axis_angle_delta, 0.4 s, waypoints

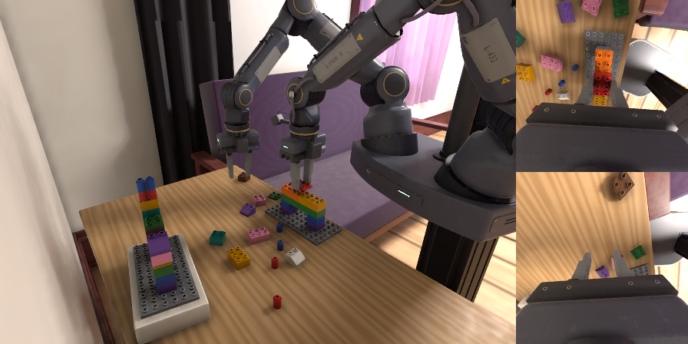R 520 -220 84, 0 0 -100, -100 -2 0, 41. L 405 -48 114, 0 0 -100, -95 -32 0, 31. Base. Camera 721 558 455, -29 -86 -42, -95 32 -1

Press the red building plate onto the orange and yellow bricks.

right position: 0.0 0.0 0.0; rotation: -0.59 -0.78 0.24 0.2
left position: 0.0 -0.1 -0.9; rotation: -0.70 -0.23 0.67 0.4; gripper: 0.0
base: 0.0 0.0 0.0
